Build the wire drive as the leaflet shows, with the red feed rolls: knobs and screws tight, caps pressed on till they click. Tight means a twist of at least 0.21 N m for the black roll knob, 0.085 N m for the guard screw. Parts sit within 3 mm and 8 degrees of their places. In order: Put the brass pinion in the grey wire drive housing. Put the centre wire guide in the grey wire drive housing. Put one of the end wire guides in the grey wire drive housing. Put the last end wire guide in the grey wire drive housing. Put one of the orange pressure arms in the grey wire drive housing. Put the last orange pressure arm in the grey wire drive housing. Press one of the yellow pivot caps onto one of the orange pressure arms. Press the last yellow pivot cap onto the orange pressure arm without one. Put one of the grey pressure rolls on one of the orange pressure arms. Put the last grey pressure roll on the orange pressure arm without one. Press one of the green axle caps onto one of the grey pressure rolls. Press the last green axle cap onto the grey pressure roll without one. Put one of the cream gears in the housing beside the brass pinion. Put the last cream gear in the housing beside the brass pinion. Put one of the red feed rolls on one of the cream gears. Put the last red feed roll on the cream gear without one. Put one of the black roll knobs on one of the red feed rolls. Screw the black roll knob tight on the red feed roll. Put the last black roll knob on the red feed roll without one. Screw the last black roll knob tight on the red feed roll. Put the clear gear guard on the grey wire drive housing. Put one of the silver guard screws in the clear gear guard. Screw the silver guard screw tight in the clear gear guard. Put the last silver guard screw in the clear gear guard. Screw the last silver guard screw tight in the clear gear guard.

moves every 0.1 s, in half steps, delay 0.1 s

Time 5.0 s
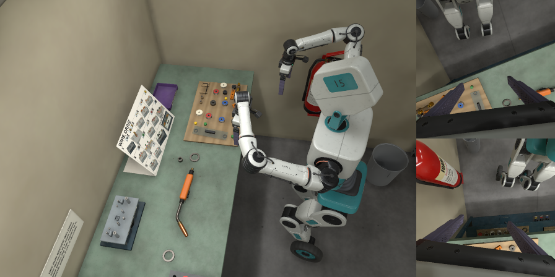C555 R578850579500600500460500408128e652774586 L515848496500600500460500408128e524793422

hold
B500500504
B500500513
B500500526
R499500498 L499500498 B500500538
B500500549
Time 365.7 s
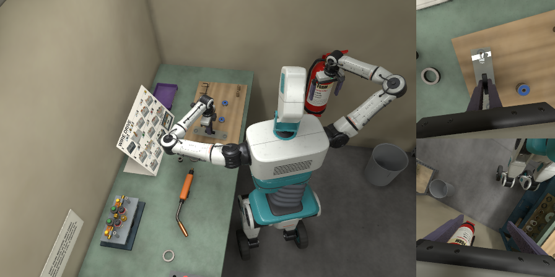C555 R627850556500600500402500481128e675774499 L471894534500600500527500596013e429831472

L486444483500494500500
L464440457500484500500
L442452433500474500500
L428468416500468500500
L421478407498466500500
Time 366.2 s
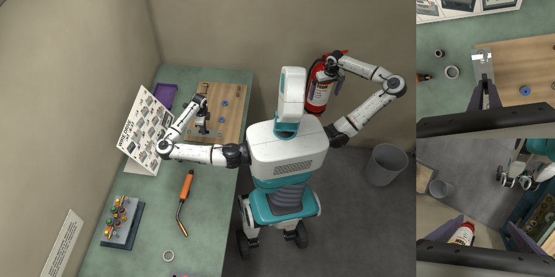C555 R627850556500600500402500480128e675774499 L459881520500600501509499600013e424824454

L421482405498466498500
L421482407498466498500
L421482405498466500500
L423480405498466502500e532474387
L423480405498466500500e541480394
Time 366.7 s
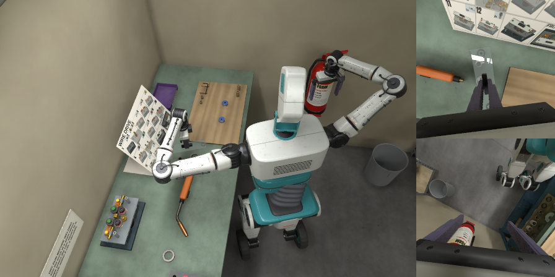C555 R627850556500600500402500481128e675774499 L435875491500600501473499596013e429815419

L423482407498466500500e544484408
L423482405498466500500e547486419
L423480405498464502500e548490427
L425480402498464502500
L425480404500466500500
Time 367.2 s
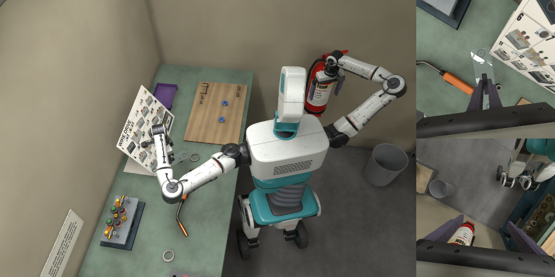C555 R627850556500600500402500481128e675774499 L414870464500600501442500582013e442811396

L425482402500466500500
L427482402498464502500
L427480402498464502500
L427480402498466502500
L427480400498466500500e506498495
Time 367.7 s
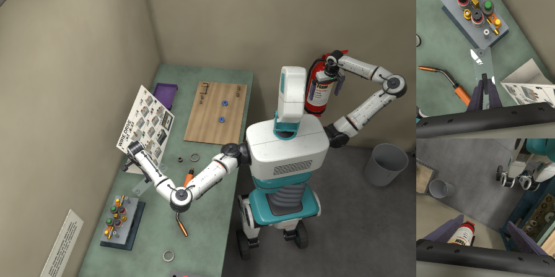C555 R627850556500600500402500481128e675774499 L396865439500600501420500560013e450808389

L427480400498464500500
L427482402498464502500
L429480402496466502500
L431480402498466502500
L436494411498468502500
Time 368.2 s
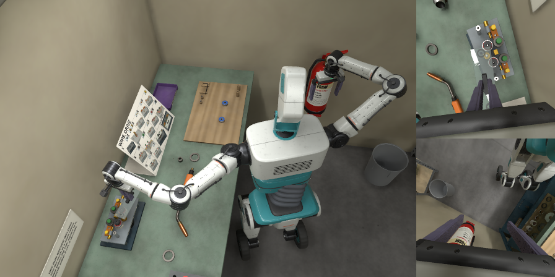C555 R627850556500600500402500481128e675774499 L376860411501600501404501530013e447807392

L445518429496472502500
L462534453496482502500
L482536480
L494526497
L498512502
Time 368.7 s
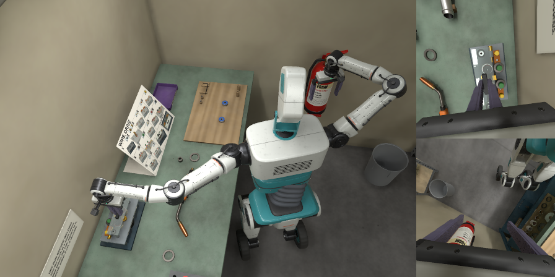C555 R627850556500600500402500481128e675774499 L368867399500600500401500516013e442809397

L500502502500500500500
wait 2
L500500500
L502502500
L502506500
L502508500
